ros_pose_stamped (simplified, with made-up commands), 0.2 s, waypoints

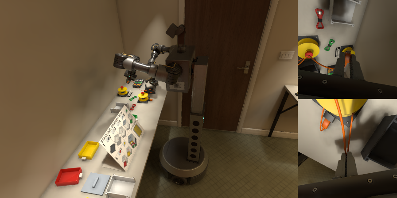R 385 -247 87, 0 0 -100, 81 -59 1, 1. L 559 11 308, 50 -19 -84, 86 5 50, 13. Base. Camera -186 1339 1068, 32 -78 -54, -94 -33 -8
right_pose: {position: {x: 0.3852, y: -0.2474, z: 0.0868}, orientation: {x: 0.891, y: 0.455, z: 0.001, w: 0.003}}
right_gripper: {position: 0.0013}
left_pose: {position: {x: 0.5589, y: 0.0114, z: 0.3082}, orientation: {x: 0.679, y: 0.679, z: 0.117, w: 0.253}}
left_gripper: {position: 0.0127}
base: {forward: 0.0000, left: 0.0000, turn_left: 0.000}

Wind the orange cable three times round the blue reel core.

right_pose: {position: {x: 0.3625, y: -0.1929, z: 0.0857}, orientation: {x: 0.890, y: 0.455, z: -0.001, w: 0.002}}
right_gripper: {position: 0.0000}
left_pose: {position: {x: 0.5594, y: 0.0389, z: 0.3132}, orientation: {x: 0.680, y: 0.682, z: 0.106, w: 0.248}}
left_gripper: {position: 0.0001}
base: {forward: -0.0001, left: 0.0000, turn_left: 0.000}
